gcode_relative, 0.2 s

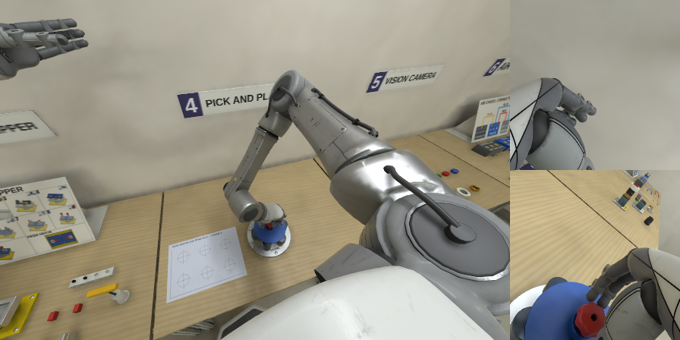R 391 -259 117, 0 1 -100, -11 -99 -1, 46, tips 13 19 134, 26 82 136, 7 82 136, -11 43 71. L 694 78 714, -6 -99 9, -100 7 1, 104, tips 9 10 133, 25 -112 135, 7 -113 135, -11 -113 131. Camera 128 -39 761, 61 -35 -71, -49 -87 0

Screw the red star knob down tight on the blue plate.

T1 G91 G1 X-0.2 Y0.2 Z0.8 A-0.1 B0.0 C0.7 S46.6
T2 G91 G1 X-0.2 Y0.6 Z0.1
